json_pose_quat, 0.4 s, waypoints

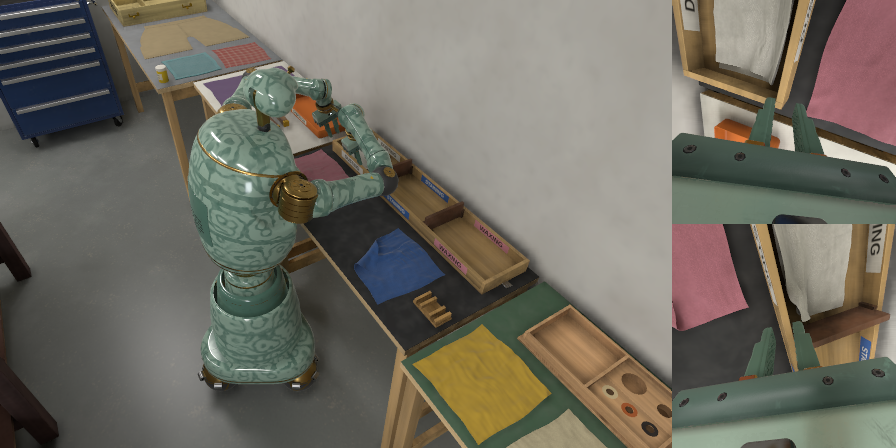R 518 54 109, 28 0 -96, 96 0 28, 23. L 514 269 111, 27 1 -96, -96 -1 -27, 23. Base. Camera -321 -1174 1155, 37 63 -68, 86 -50 1
{"right": {"position": [0.518, 0.054, 0.109], "rotation": [0.100, 0.698, 0.702, 0.100], "gripper": 0.023}, "left": {"position": [0.514, 0.269, 0.111], "rotation": [0.100, -0.704, 0.696, -0.096], "gripper": 0.023}, "base": [0.000, 0.000, 0.000]}

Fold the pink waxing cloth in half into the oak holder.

{"right": {"position": [0.388, 0.085, 0.097], "rotation": [0.002, 0.705, 0.709, -0.001]}, "left": {"position": [0.383, 0.300, 0.100], "rotation": [-0.001, -0.711, 0.703, 0.001]}}
